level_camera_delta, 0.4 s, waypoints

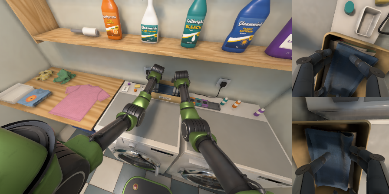R 243 624 653, 1 100 8, -19 8 -98, 46, tips 0 -32 145, 12 31 147, -12 31 147. L 84 621 688, 0 100 0, 7 0 100, 44, tips 0 32 145, 12 -30 147, -12 -30 147. Base. Camera 706, 0 73 69, 100 0 0

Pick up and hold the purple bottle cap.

R491463468492502501501t500499500i500501500m500501500 L497466486502500500501t500501500i500499500m500500500 B500500500
